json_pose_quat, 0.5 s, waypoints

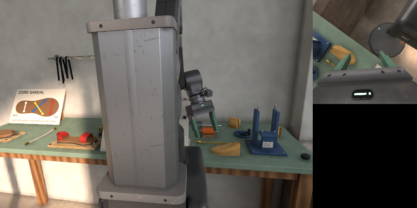R 300 -153 130, -29 -27 -92, -61 79 -3, 88. Base. Camera -501 -93 458, 95 17 -25, 16 -99 -5
{"arm": {"position": [0.300, -0.153, 0.130], "rotation": [0.184, 0.314, -0.928, 0.081], "gripper": 0.088}, "base": [0.000, 0.000, 0.000]}

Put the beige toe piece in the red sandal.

{"arm": {"position": [0.352, -0.212, 0.104], "rotation": [0.162, 0.570, -0.796, 0.126]}}
